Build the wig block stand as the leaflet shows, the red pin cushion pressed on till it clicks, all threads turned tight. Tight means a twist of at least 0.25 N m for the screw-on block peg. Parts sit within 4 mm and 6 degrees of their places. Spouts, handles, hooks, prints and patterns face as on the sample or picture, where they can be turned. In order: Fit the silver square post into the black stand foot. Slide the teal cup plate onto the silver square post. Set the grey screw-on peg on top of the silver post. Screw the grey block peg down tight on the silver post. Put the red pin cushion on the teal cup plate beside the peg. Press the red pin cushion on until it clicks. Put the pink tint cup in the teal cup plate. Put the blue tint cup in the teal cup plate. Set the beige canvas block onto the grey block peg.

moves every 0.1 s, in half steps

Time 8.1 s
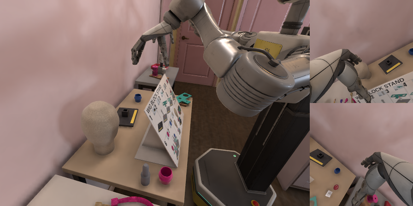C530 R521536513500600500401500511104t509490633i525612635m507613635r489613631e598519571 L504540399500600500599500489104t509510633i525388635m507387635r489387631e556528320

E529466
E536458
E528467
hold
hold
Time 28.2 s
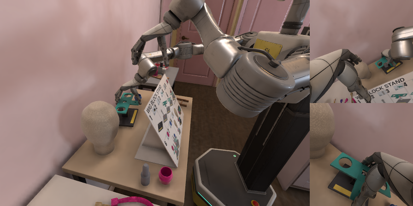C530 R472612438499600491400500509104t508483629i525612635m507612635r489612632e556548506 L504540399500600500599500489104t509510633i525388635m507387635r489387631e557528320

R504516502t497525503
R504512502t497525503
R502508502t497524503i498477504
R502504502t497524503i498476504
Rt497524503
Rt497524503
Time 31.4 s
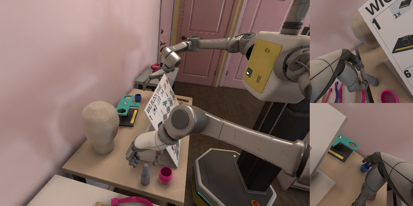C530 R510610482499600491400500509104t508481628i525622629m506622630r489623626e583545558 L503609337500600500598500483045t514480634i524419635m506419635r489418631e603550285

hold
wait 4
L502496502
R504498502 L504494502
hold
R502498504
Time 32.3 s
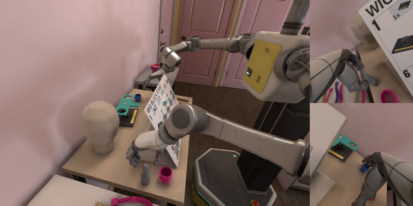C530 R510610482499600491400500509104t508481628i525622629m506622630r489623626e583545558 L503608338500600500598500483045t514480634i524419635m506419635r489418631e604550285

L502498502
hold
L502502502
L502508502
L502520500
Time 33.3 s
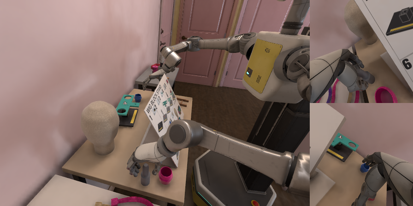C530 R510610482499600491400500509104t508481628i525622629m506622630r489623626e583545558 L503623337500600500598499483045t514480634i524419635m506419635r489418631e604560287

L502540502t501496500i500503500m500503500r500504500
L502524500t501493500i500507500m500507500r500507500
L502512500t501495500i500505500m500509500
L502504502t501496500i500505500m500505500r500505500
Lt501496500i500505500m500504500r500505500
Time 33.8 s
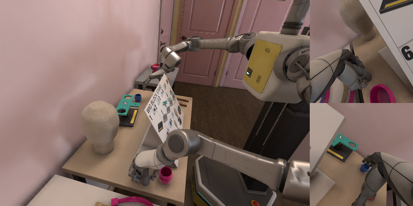C530 R510610482499600491400500509104t508481628i525622629m506622630r489623626e583544558 L503630337500600500598500483033t514474634i524425635m506426635r489425631e604564288

Lt500498500i500501500m500501500r500505500
L502500502t501492498i500503499m500502499r500504500
Lt501485496i499506498m500503499
L502492500t501485496i499507498m500504499
L502478500t501485497i499509498m500506499r500501500
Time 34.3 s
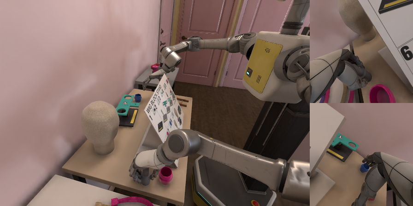C530 R510610482499600491400500509104t508481628i525622629m506622630r489623626e583545558 L504630338500600500598500483030t515472634i525426635m506427635r489430631e604564288

L498454504500498500500t501486497r500502500
L494426506t501486497
L489404511500496500500t501486496m500506498
L481394515500494500500t501485496
L475392522500494500500t501485496
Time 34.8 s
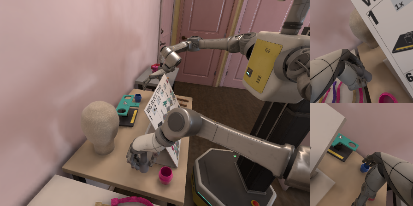C530 R510610482499600491400500509104t508481628i525622629m506622630r489623626e583544558 L501613339500600500599500485029t515472634i525426635m506427636r489432631e601555287

L470392526500492500500t501486497
L466396532500490500500t501486497e443468522
L463400539500488500500t501486497
L459404543498486500500t501485496
L455408549498484500500t501485496
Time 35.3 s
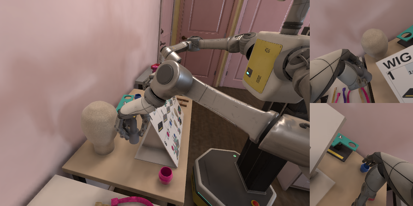C530 R510610482499600491400500509104t508481628i525622629m506622630r489623626e583544558 L492586347500600500600500494030t515472634i525427635m506427636r489432631e586547293

L452416558500482502500t501485496
L451424566500480502500t501486496
L451434576500476500500t500486497
L450446584500472500500t500486497
L453462594500470502500t500485497
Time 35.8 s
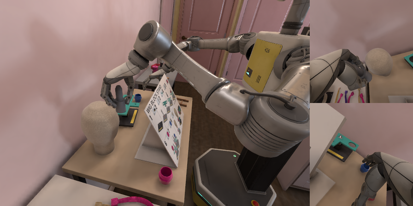C530 R510610482499600491400500509104t508481628i525622629m506622630r489623626e583544558 L477565366501600500599499517030t515472634i525427635m507427636r489432631e564543312

L457480599498468502500t500485496
L463498603498466502500t500485496e430496615
L469512604500466502500t500485496e440498617
L475524606500466502500t500486496
L483534603500466502500t500486496
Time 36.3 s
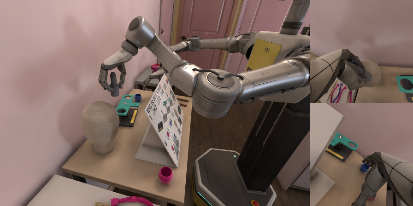C530 R510610482499600491400500509104t508481628i525622629m506622630r489623626e583544558 L467565394500600500589499546029t515472634i525426635m507427636r489432631e547543342

L489542601498466502500t500486497
L493548599500468500500t500486497
L499554596500468500500t500485497
L503556594500466502500t500485496e497512621
L507560592500466502500t500485496
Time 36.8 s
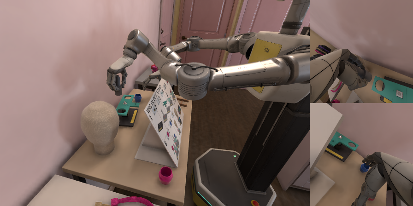C530 R510610482499600491400500509104t508481628i525622629m506622630r489623626e583544558 L465579420501600500570500572029t515472634i525427635m507427636r489432631e542547374

L510562589500466502500t500485496
R502498498 L514564579500468502500t500486496
L513564567500468502500t500486496
L509556545500474500500t500486496
L508540522500482500500t500486497
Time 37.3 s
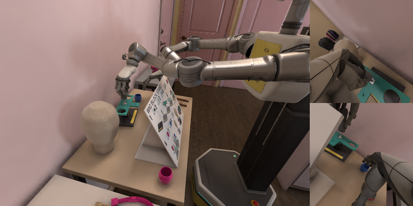C530 R510610483499600491400500509104t508481628i525622629m506622630r489623626e583544558 L467596440501600500546500589029t515472634i525427635m507427636r489432631e548549406

L506520504500490502500t500486497
L506508498t500486497
Lt500485496
Lt500485496
Lt500485496
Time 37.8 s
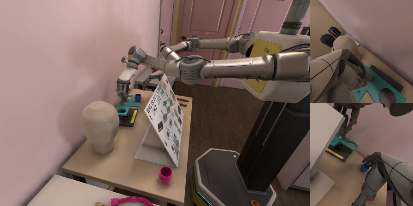C530 R510610482499600491400500509104t508481628i525622629m506622630r489623626e583544558 L467599441500600500542500591029t515472634i525427635m507427636r489432631e550549411

Lt500486496m500506497
Lt500486496
Lt500486497
Lt500486497m500506498
L505500492498500498500t500485497
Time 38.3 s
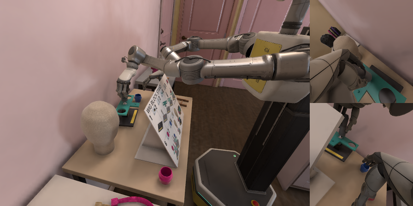C530 R510610482499600491400500509104t508481628i525622629m506622630r489623626e583544558 L467599442500600500542500591030t515472634i525427635m507427635r489432631e550549411

L507504489496500496500t500485496
L509508491496500496500t500485496
L508510493t500485496
L506512496502500502500t500485496
L506512496506506506500t500485496
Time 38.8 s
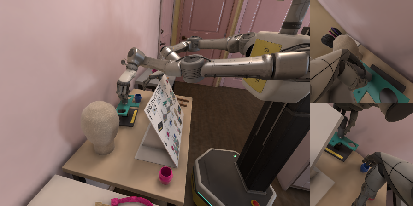C530 R510610483499600491400500509104t508481628i525622629m506622630r489623626e583544558 L467602441502600498542502591029t515472634i525427635m507427635r489432631e551550413

L506506496506532504500t500485496
L504500494504560500500t500486496i500508498
L506500494502558500500t500493499i500504499m500503499
L506500498500534500500t500500501i499500500m500499500
L504498500500514500500t500501500i499499500r500499500
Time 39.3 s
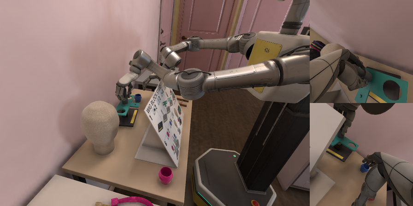C530 R510610482499600491400500509104t508481628i525622629m506622630r489623626e583544558 L467603440500600500571500571030t515473634i525427635m507427635r489432631e546559392

Li500499500m500499500
L502500496t500500499i500499500m500499500r500498500
Lt500501500i500499500m500498500r500498500
Lt499504500i500496500m500496500r500496500
Li500497500m500497500
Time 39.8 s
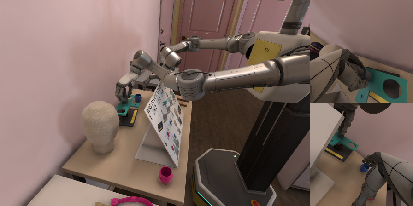C530 R510610482499600491400500509104t508481628i525622629m506622630r489623626e583544558 L467603440500600500573500568036t514475634i525423635m507424635r489429631e546559391

Lr500496500
L504498496m500499500r500493500
hold
Lt500499500
hold
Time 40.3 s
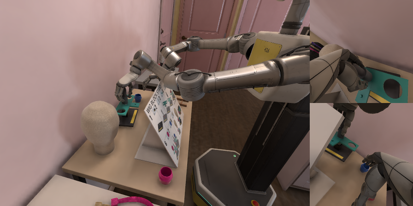C530 R510610482499600491400500509104t508481628i525622629m506622630r489623626e583544558 L467603440500600500573500568041t514478634i525421635m507421635r489421631e546559390

hold
L502496498500472500500t500498500i500502500m500502500r500502500
L500496498500448500500t501495500i500505500m500505500r500505500
L502498502500456500500i500505500r500505500
L504498500500484500500t500501500i500505500m500505500r500505500
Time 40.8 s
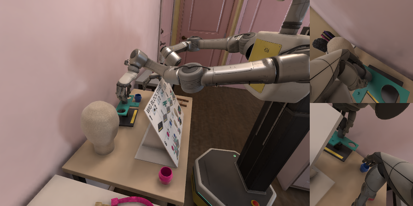C530 R510610483499600490400500509104t508481628i525622629m506622630r489623626e583544558 L467603440500600500552500585032t515474634i525425636m507426635r489426631e548556402

L504498496500538500500t500498500i500502500m500499500r500505500
L504498494500586500500t501492499i500504499m500500499
L503500492500608500500t501485497i499507498m500502499
L506500496500612500500t501485496i499508497
L504498498502614500500t501485496i499510497m500505499r500501500
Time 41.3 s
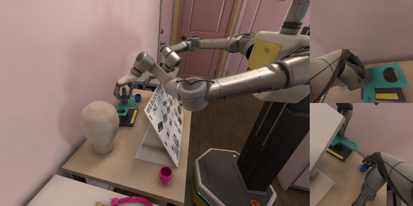C530 R510610482499600491400500509104t508481628i525622629m506622630r489623626e583544558 L467603440500600499598500520030t515472634i525426635m507426635r489430631e546562377

L504498498502614500500t501486497i499511498r500502500
L504498496502614500500t500487497i499511498
L504498496504612500500t500487497
L502500496504608500500t500486497
L502500494502604500500t500486496
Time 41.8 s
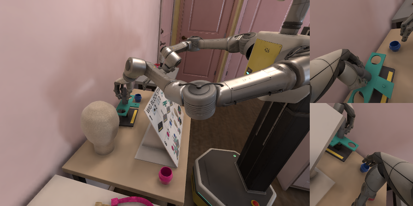C530 R510610482499600491400500509104t508481628i525622629m506622630r489623626e583544558 L468603440500600499568500427029t515472634i525426636m507426635r489432631e546558358

L500500494500602498500t500486496
L500500496500598498500t500486496
L502498498502580500500t500493499i499506499m500502500
L504498498504546500500t500500501i500501500m500501500
L506498498502518498500t500501500i500499500m500499500r500499500
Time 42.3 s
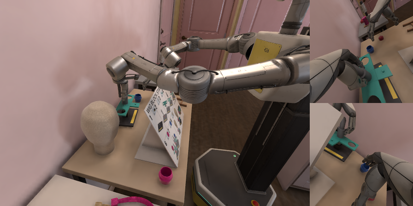C530 R510610482499600491400500509104t508481628i525622629m506622630r489623626e583544558 L467603440499600501511501401031t515473634i525426636m507426635r489432631e542550369

hold
Lt500501500i500499500m500499500r500498500
Lt500501500i500499500m500499500r500498500
Lt499504500i500496500m500496500r500496500
Lm500496500
Lt500502500i500498500
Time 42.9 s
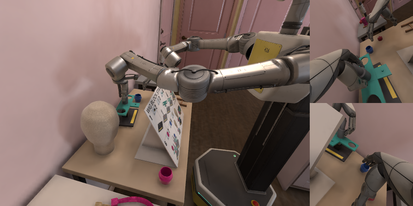C530 R510610482499600491400500509104t508481628i525622629m506622630r489623626e583544558 L467603439500600500509500400038t514476634i525422636m507422635r489428631e542549370

Lr500499500
L502498498498478502500m500501500r500497500
L504496496498440500500m500501500
L506496494500412500500r500495500
L508496495502404502500r500496500e516536449
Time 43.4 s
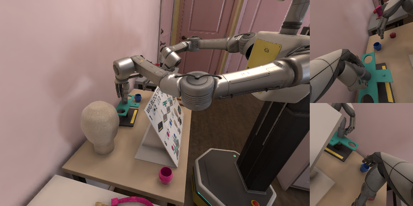C530 R510610482499600491400500509104t508481628i525622629m506622630r489623626e583544558 L467603439501600499545498411040t514477634i525421636m507421635r489423631e544552359

L508498499502402502500
L504500502502398502500
L502500502500392502500i500501499
L502498500500388502500
L502498500500386500500
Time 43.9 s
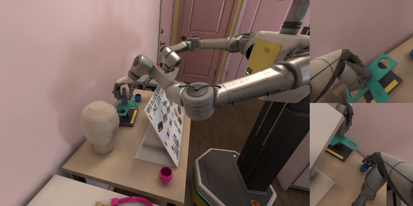C530 R510610482499600491400500509104t508481628i525622629m506622630r489623626e583544558 L468603439500600501599500486040t514477634i525421635m507421635r489421631e546562363

L502500500498386500500e496504615
L502500502496388500500t500498500m500501500r500502500
L500498500496388500500t501495500i500504500m500504500r500505500
L502498500498392500500t501495500m500505500r500505500e513456653
L506498500496426500500t500501500i500504500m500505500r500505500
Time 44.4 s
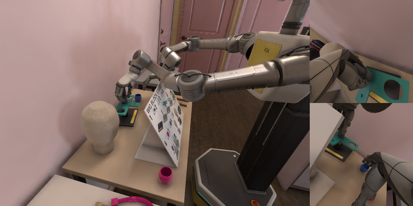C530 R510610482499600491400500509104t508481628i525622629m506622630r489623626e583544558 L467603440500600502563499577034t515474634i525424635m507425635r489425631e547559396

L506496498496470500500t500501500i500504500m500504500e506468554
L504498494498526500500r500502500
L504496494500574500500t501494499i499500500m499500500r500503500
L506500494500600498500t501487497i499502499m500501499
L506500496500608500500t502482496i499506498m500503499
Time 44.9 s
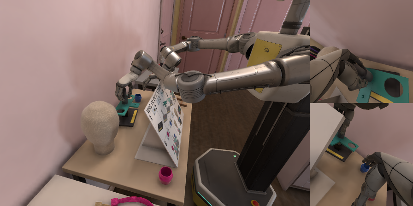C530 R510610482499600491400500509104t508481628i525622629m506622630r489623626e583544558 L468603440500600500584500555030t515473634i525425635m506428635r489430631e546560384

L504498498502614500500t501486497i499509498
L504498498502614498500t500487497i499511498m500504499r500501500
L504498496502614500500t500488497
L504500496502614500500t500488497e499472432
L504500496502608500500t500488497
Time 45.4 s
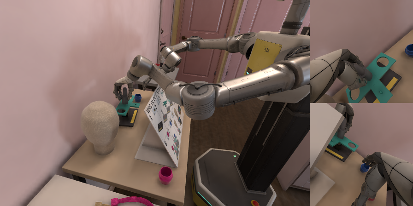C530 R510610482499600491400500509104t508481628i525622629m506622630r489623626e583544558 L468603439500600499589500455028t515470634i525424635m507428635r489431631e546558358

L504500496502602498500t500488497i499512497
L504500496502600498500t500489497
L504500496502598498500t499490497m500505498
L506498498500590498500t499493498i500509498m500504499
L508498499502560498500t500498500i500503500m500501500
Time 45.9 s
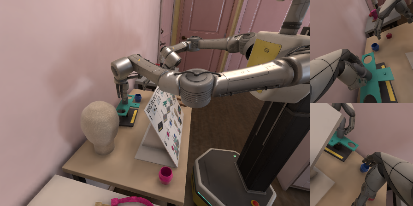C530 R510610483499600491400500509104t508481628i525622629m506622630r489623626e583544558 L467603439500600500521500402029t515470634i525423635m506427635r489431631e542549365

L510498499502528500500t500500501i500499500m500499500
L510498497500510500500t500500499r500499500
Lt500500499i500499500m500499500r500498500
Lt500501500i500499500r500498500
Lt499503500i500497500m501498500r500496500
